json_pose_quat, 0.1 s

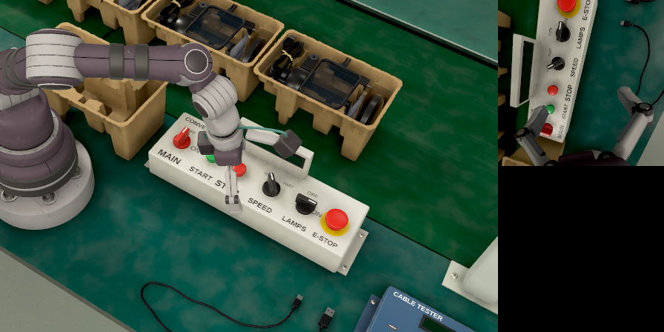R 312 94 158, 15 19 -97, 47 -88 -10, 92. Camera 512 -357 849, -23 55 -80, 86 50 10
{"arm": {"position": [0.312, 0.094, 0.158], "rotation": [0.076, -0.964, -0.236, -0.096], "gripper": 0.092}}

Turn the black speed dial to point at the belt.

{"arm": {"position": [0.324, 0.142, 0.148], "rotation": [0.067, -0.925, -0.337, -0.164]}}
